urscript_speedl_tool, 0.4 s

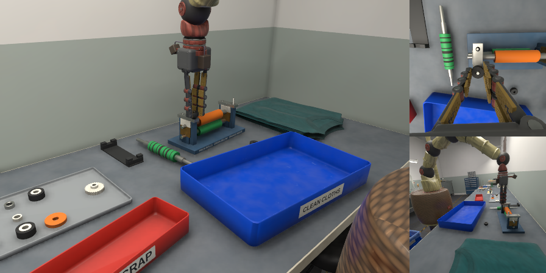R -26 304 910, 0 100 1, 64 0 76, 25. Base. Camera 434, 1 39 92, 100 -2 0

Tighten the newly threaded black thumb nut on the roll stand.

speedl(in_tool([0.002, -0.001, -0.002, 0.01, 0.00, 0.01]), a=5)
rq_move(173)
set_base([0.000, 0.000, 0.000])
